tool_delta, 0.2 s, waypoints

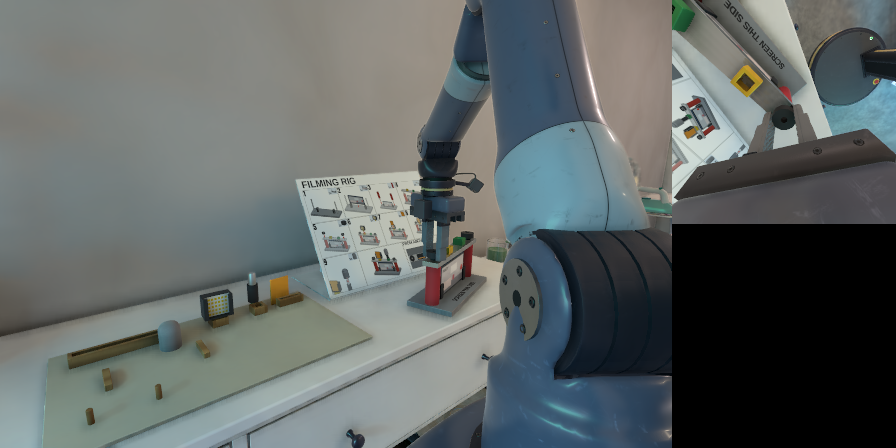R 201 223 742, 0 100 0, 45 -1 -89, 29. Base. Camera 1263, 0 21 98, 100 1 0

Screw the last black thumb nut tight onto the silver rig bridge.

R500500500501500554495
